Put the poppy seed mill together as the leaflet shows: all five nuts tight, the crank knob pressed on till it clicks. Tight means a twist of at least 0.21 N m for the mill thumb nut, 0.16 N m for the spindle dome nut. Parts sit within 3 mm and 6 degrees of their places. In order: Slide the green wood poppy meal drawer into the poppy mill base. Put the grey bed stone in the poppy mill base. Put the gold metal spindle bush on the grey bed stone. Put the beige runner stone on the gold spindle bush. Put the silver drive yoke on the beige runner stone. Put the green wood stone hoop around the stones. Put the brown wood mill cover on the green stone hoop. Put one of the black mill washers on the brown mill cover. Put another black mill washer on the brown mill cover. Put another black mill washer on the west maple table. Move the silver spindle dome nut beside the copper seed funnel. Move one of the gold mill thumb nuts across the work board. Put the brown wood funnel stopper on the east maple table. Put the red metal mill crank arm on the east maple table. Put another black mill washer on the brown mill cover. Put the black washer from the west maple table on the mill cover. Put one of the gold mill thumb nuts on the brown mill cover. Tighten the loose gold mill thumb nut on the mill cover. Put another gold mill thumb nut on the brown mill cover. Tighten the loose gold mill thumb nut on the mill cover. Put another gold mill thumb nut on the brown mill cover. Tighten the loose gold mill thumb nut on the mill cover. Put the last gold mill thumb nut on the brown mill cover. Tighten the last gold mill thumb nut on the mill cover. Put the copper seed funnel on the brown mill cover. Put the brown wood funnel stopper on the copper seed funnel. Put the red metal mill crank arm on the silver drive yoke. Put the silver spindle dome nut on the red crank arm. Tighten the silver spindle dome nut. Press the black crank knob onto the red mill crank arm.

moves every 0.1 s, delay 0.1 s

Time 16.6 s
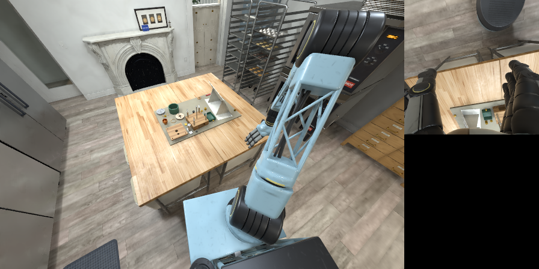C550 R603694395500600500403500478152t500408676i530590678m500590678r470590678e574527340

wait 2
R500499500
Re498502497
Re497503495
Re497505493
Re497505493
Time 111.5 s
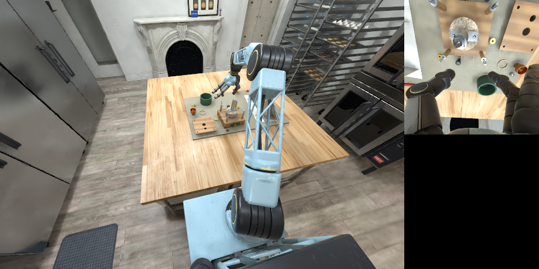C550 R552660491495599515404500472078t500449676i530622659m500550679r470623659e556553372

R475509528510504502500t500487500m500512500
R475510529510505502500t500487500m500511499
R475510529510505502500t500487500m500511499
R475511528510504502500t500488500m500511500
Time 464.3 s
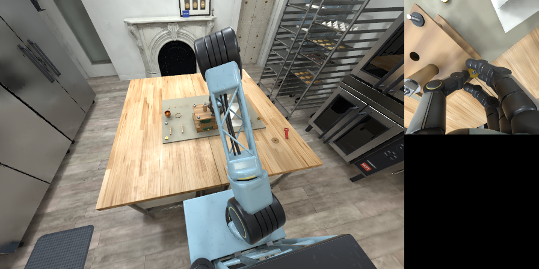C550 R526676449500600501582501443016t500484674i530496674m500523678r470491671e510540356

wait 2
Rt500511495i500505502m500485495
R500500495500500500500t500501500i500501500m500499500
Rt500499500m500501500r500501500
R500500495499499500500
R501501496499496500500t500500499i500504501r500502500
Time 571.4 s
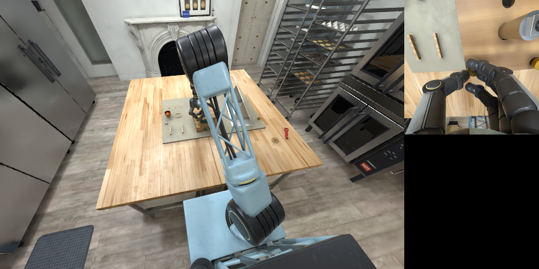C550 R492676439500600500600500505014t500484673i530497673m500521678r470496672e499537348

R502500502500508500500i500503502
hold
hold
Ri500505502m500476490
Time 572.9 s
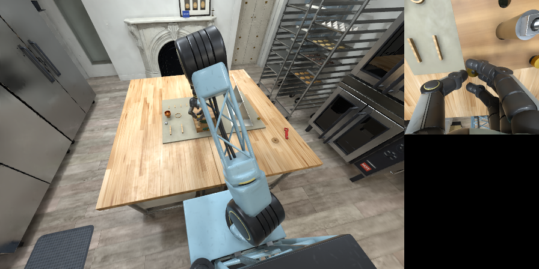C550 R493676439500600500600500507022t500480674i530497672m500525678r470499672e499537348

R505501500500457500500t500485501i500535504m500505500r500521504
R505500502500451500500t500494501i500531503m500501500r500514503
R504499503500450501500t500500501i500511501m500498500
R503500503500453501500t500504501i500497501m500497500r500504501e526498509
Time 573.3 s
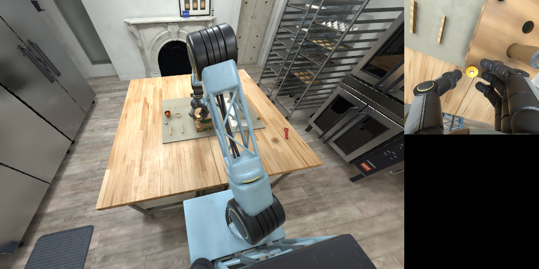C550 R494676440501600500581500559044t500466675i530531677m500533678r470523677e506536350

R502500502500459500500t500504500i500492500m500497500
R502499502500469500500t500503500i500494500m500497500
R500500501500484500500m500497500r500501500
R500500500500495500500
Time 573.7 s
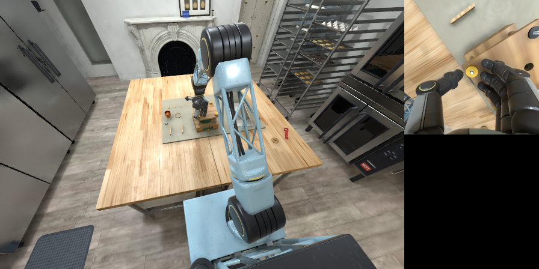C550 R495676441500600500533500595037t500469676i530528678m500529678r470526678e515536353

Rt500501500
hold
hold
hold
hold
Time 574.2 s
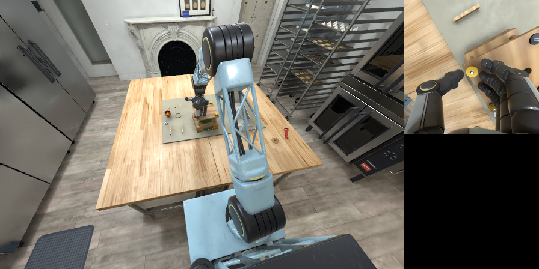C550 R495676441500600500528500596034t500471676i530527678m500527678r470527678e516536353

Rt500503500i500498500m500498500r500497500
R501500499500501500500t500505500i500495500m500495500r500495500
Rt500505500m500495500r500495500
Rt500505500i500495500m500495500r500495500
R500500500500501500500t500505500i500495500m500495500r500495500
Rt500505500i500495500m500495500r500495500
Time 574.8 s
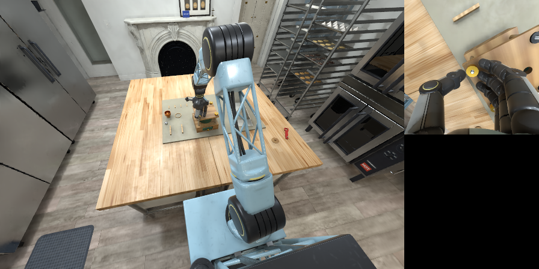C550 R495676441500600500529500596024t500476676i530522678m500522678r470522678e516535353

Rt500505500i500495500m500499500r500495500
R500500500500501500500t500501500i500495500r500495500
Ri500495500r500495500
Rt500499500i500495500r500494500
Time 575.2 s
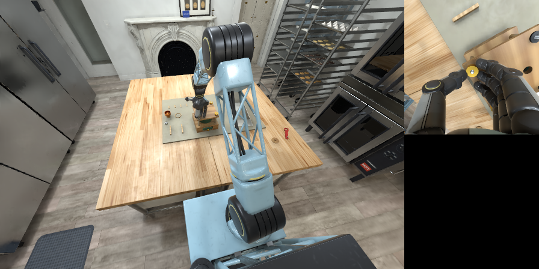C550 R495676441500600500531500595019t500479676i530516678m500521679r470516678e515535353

R500500500500502500500i500495500r500494500
R500500500500504500500i500495500r500494500
R500500499500509500500i500494500
R499500498500514500500t500507498i500497499m500496499r500498499
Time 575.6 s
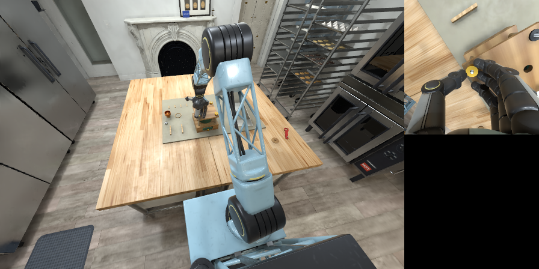C550 R495676441500600500534500594020t500478676i530511678m500521678r470509678e515535353

R499500498500516500500t500518493i500493496m500491497r500493496
R499500498500516500500t500527487i500488493m500485494r500488493
R500500499500513500500t500522490i500490495m500486495r500492496
R500499500500510500500i500490495m500485494
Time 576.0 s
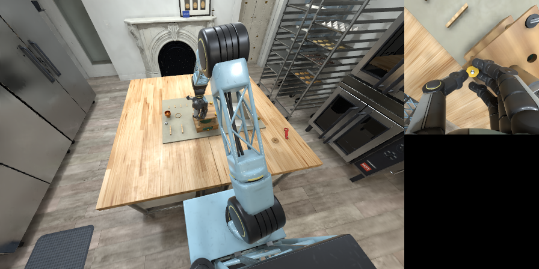C550 R495677440500600500553500585016t500482675i530509677m500521678r470501675e512535352

R500499501500506500500t500522489i500489495m500482493r500498499
R501499501500503500500t500525488i500488495m500481493r500497499
hold
hold
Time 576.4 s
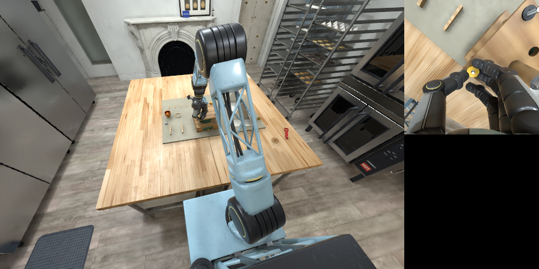C550 R495677440500600500560500580016t500483675i530508677m500522678r470496672e511535352

Rm500480493
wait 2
R501499502500507500500
R500499501500513500500
R500499501500518500500
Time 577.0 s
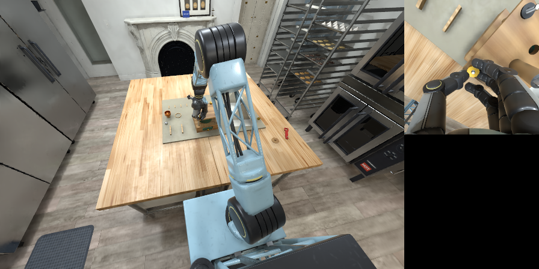C550 R494677440500600500564500577016t500483675i530508677m500522678r470495672e511535352

R500499501500521500500
R501499501500519500500
R502499501500514500500i500492496m500479492
R503499501500508500500
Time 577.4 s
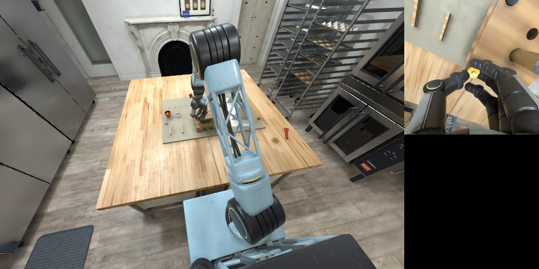C550 R494677439500600500582500558016t500483675i530505676m500522679r470495672e507536350

hold
Ri500495497m500478491
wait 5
Rt500512495i500498499m500488496
R503498501500500500500t500501500i500500501m500499500
R504498501500499500500t500499500i500501500m500501500r500501500
R504499501500498500500
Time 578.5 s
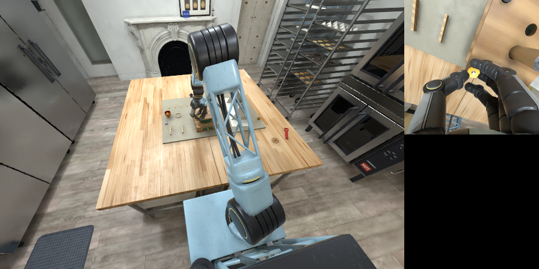C550 R494677439500600500584500554017t500482675i530505677m500523679r470495672e506536350

R503499500500497500500t500500499i500502499r500502500
R503499500500494500500m500501500r500502500
R504499500500488500500t500497499i500507500m500505500r500506501
R504499500500482500500t500492500i500516501m500508500r500518504
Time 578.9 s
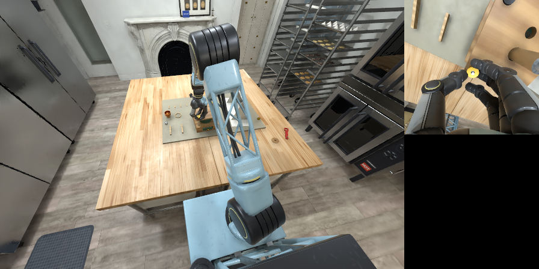C550 R494676440500600500581500559021t500479675i530506676m500524679r470496672e507536351

R504500501500471501500t500488500i500519501m500509499r500521504
R503500502500463501500t500489500i500521501m500505499r500522504
R503500503500465500500t500496500i500509501m500501499r500515502
R501499502500473500500t500501500i500502501m500498500r500509502
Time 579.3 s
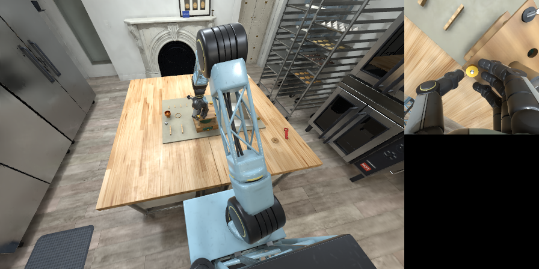C550 R495676440500600500552500586040t500469675i530525677m500532678r470517676e513536352

R500500501500485500500m500497500r500505501
R500500500
Rm500497500
Rm500497500
